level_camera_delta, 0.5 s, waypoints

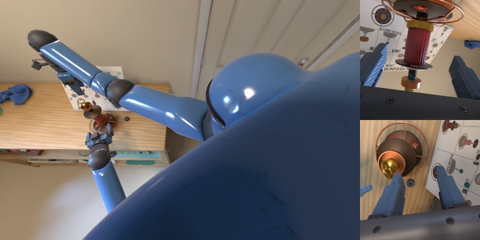R -506 444 445, -16 99 1, -35 -6 93, 48. L -439 599 284, -48 39 79, -85 0 -52, 94. Base. Camera 1584, 0 86 51, 100 0 0

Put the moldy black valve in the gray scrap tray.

R532556541527407524500 L508491488500499500500 B500500500
